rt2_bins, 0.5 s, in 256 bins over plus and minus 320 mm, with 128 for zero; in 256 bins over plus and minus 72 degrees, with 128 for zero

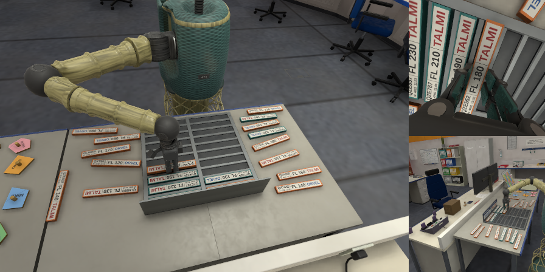R 636 -248 43, 0 0 -100, -100 3 0, 29. Base. Camera 1127 -271 817, -61 20 -77, 25 97 5

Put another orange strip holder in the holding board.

0 128 128 124 128 128 128 165 128 128 128
